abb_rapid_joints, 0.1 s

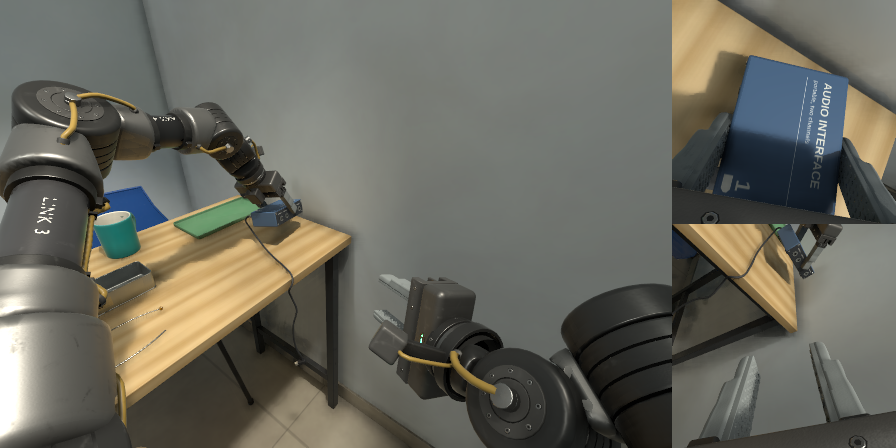R joints 94 0 -75 126 -61 -54 -116, 415 188 906, 49 82 -28, 35 11 93, 40. L joints -39 125 21 73 -39 25 -48, 626 621 841, 54 -3 -84, 25 -95 19, 75. Torso joints 460. Camera 123 55 1185, 71 53 -47, 60 -80 0
T_ROB_R: MoveAbsJ [93.5,-0.4,-74.7,126.2,-61.0,-53.7,-115.9], vmax, fine, tool0;
T_ROB_R: g_MoveTo 39.5;
T_ROB_L: MoveAbsJ [-39.0,125.3,20.9,73.4,-38.7,25.0,-48.3], vmax, fine, tool0;
T_ROB_L: g_MoveTo 74.9;
Set_torso [460.2];

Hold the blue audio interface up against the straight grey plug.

T_ROB_R: MoveAbsJ [93.6,-0.4,-74.7,126.2,-61.0,-53.8,-115.9], vmax, fine, tool0;
T_ROB_L: MoveAbsJ [-41.5,125.2,19.1,69.1,-33.0,26.6,-57.5], vmax, fine, tool0;
T_ROB_L: g_MoveTo 64.5;
